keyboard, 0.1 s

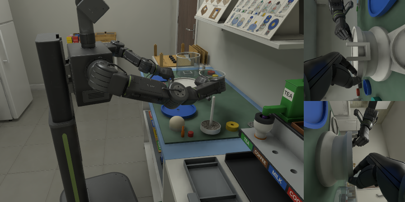R 277 511 1255, 18 61 77, -80 -36 48, 0, tips 12 33 104, 13 49 106, 6 38 53, -9 36 47, -18 35 43. L 120 508 1355, 44 67 59, -88 21 42, 0, tips 13 -30 105, 14 -46 106, 5 -38 52, -9 -36 47, -18 -35 43. Base. Camera 603, 0 43 90, 100 1 0

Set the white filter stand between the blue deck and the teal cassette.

R> thumb 0 -2 0
